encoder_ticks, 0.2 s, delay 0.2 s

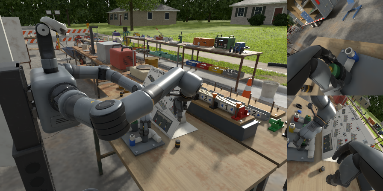R joints 27 98 -16 106 124 -67 -39, 520 -361 249, 0 0 -100, 54 84 0, 46, tips 17 16 124, 26 78 125, 6 78 125, -13 40 67. L joints 79 23 -77 89 108 -58 -49, 445 -169 81, 1 0 -100, 51 86 1, 51, tips 17 -14 124, 27 -81 125, 6 -82 125, -13 -42 57. Torso joints 647. Base. Camera -14 -903 665, 49 78 -39, 85 -53 0
2355,3158,1863,3254,3453,1283,1605,46,17,16,124,26,78,125,6,78,125,-13,40,67,2949,2304,1173,3059,3277,1390,1493,51,17,-14,124,27,-81,125,6,-82,125,-13,-42,57,647,0,0,2048

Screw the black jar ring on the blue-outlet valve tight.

2354,3159,1863,3254,3454,1284,1605,46,17,16,124,27,78,125,6,78,125,-13,40,66,2964,2138,1239,2798,3354,1088,1071,36,19,-40,119,26,-67,123,6,-68,122,-13,-42,57,647,0,0,2048
